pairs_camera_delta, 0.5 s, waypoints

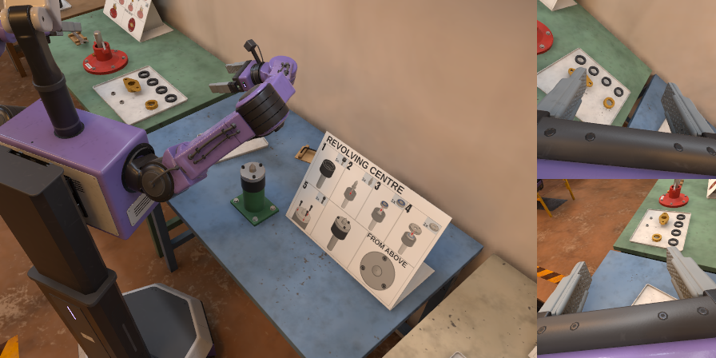R -139 -305 1355, -85 -5 53, 41 -69 59, 94. L -658 -491 1471, 55 -25 80, 83 5 -56, 94. Base. Camera 1883, -1 -70 -71

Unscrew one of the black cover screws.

R: position x=-2 y=+1 z=-4 rotation rx=+0.2 ry=+0.1 rz=+0.0 | L: position x=-2 y=+1 z=-4 rotation rx=+0.2 ry=+0.1 rz=-0.1 | base forward=+19 left=+0 turn_left=-1.4
